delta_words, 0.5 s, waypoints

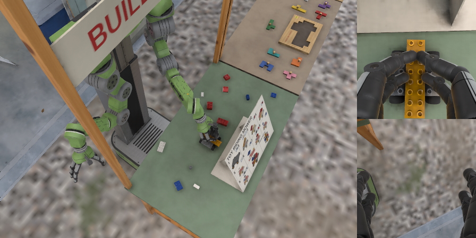R -447 1244 406, -1 94 -35, -73 -24 -63, 126, tips 18 -74 147, 18 74 147, -18 74 147, -18 -74 147. L 186 1327 614, 46 83 -32, -57 0 -82, 0, tips 18 6 146, 18 -7 146, -18 -18 146, -18 16 147. Base. Camera 1387, 0 87 48, 100 0 0

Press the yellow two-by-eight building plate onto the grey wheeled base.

R right 0 L left 1 tipaway 0 open 32t500518501i500483501m500495500r500508500 B500500500
